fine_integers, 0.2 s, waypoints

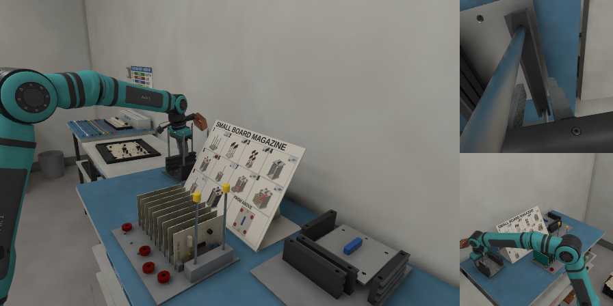R 830 161 82, 17 -2 -98, 11 99 0, 30. Base. Camera 120 -718 463, 72 61 -32, 66 -75 4
83037,16059,8164,1697,29615,-224,3050,0,0,0

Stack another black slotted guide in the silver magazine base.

83041,16008,13566,1671,29604,-220,3050,0,2,0
